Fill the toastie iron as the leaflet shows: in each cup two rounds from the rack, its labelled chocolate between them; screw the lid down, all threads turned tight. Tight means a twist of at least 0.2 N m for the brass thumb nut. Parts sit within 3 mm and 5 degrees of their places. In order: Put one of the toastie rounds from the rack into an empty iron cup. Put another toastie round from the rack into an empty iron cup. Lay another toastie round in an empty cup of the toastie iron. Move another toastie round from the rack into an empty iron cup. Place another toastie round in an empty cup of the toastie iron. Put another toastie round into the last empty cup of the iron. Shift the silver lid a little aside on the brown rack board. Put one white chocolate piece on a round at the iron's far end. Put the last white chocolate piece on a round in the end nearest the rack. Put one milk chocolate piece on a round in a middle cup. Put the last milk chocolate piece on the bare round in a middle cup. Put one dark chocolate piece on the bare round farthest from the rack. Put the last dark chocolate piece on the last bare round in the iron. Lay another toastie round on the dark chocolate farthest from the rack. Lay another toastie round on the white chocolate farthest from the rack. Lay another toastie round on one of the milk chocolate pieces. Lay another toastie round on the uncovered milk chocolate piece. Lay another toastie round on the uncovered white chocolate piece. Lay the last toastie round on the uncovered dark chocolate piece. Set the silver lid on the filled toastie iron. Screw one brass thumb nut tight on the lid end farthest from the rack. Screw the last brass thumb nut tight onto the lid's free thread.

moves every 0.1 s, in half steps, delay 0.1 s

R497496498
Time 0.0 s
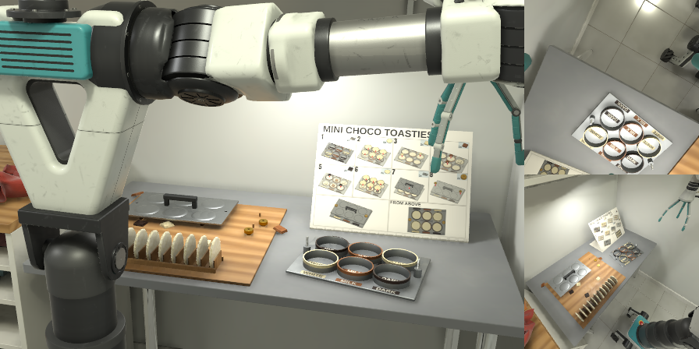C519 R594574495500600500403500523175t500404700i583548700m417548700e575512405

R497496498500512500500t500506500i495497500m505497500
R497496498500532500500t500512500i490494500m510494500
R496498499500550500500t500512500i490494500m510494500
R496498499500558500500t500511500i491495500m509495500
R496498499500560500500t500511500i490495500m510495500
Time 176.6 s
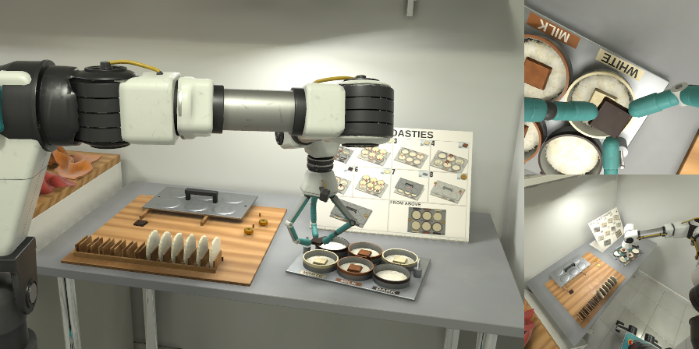C519 R540653555500600500410500544031t500480666i520512667m480511667e542549469

R625496456500496497500e499502474
R624498457500496497500t500500501e499504482
R622502456e499504492
R613516459500496500500e498502503
R599530464t500500499e497504520
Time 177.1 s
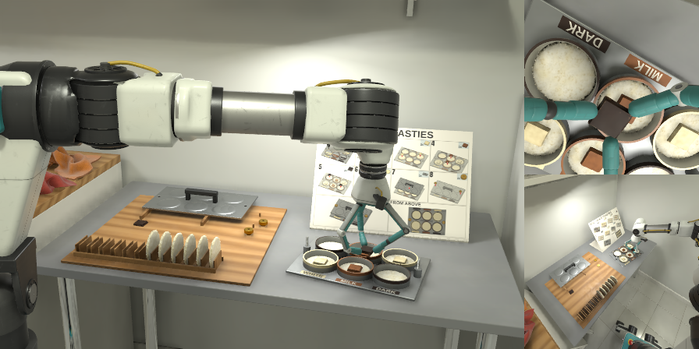C519 R570654545500600500409500542032t500479667i520512667m480511667e542550462

R568540476
R536540485
R513526492t500502499i495497497m506498497
hold
hold
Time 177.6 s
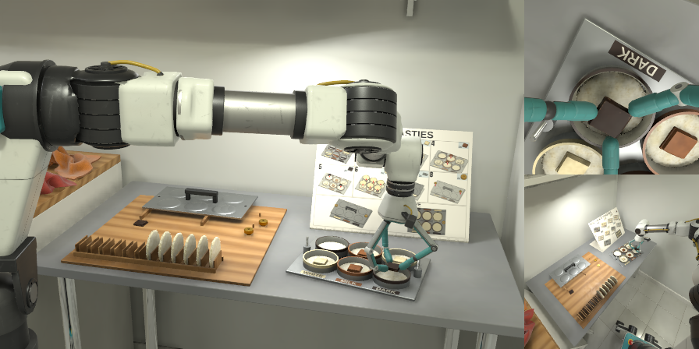C519 R580661542499600499409500541031t500480666i521511667m480511667e542550465

R497498498
Ri494499498
Rm505498498
R494502498500498500500t500500499i496500499m504499499
R494508498500496500500t500499500m503499499
R494512498501496498500i497500499m503500499
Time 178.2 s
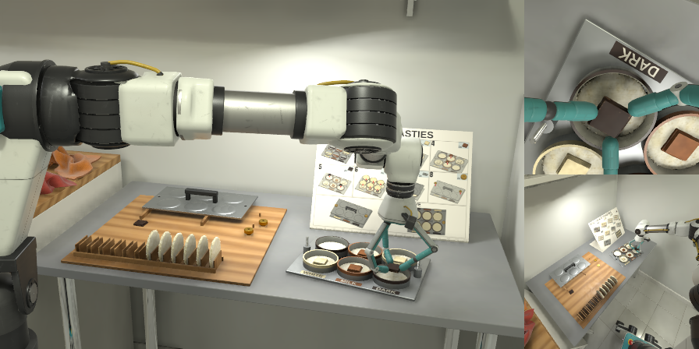C519 R580662542500600500408500540031t500479665i521511667m480510667e542550466

R494512498501496498500i498500499m502500499
R495508496i499500500m501500500
Ri501500500m499500500
Rt500499500i501501500m499501500
Rt500498500i502501500m498501500
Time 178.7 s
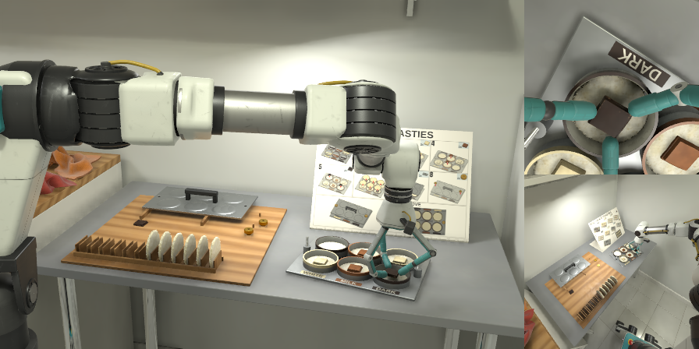C519 R579664542500600500408500538032t500479666i521511667m479510667e542550466

R497496498t500497500m498502500
Rt500497501i501501500
hold
Rt500499501
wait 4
R495496496
hold
hold
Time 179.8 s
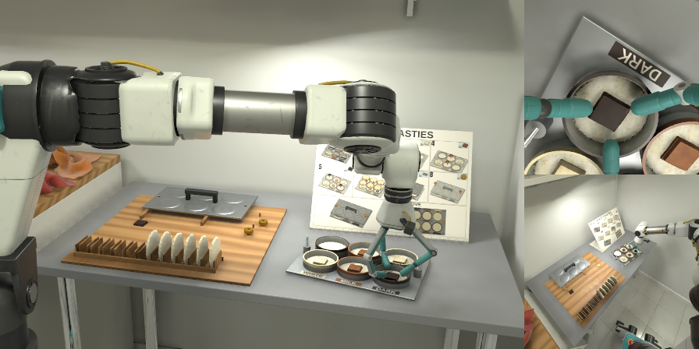C519 R579664542500600500408500538038t500475667i523513667m477513668e542550466

hold
R497476498t500497501i502502500m498502500
R492456501500502500500t500496501i503502500m497502500
R465440514502508501500
R434440526500516500500
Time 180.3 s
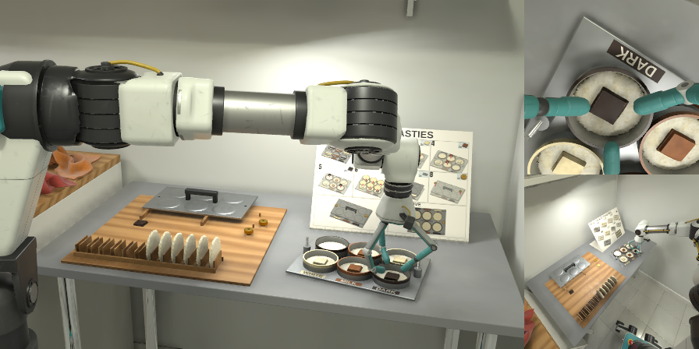C519 R578659543500600500408500540045t500471668i525515668m475514668e542550463

R403454540500524500500
R387474548500530500500
R379488552500532500500
R376496553499534502500
R373496553499534502500
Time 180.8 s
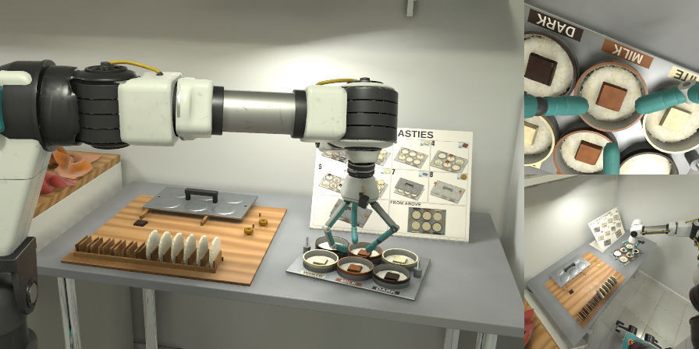C519 R557653552501600500417501556046t500471668i526515668m474515668e542549464

R375498554502534501500
R375496554502534501500
R375498554502534501500
R375498554500534500500e488496576
R375498554500534500500
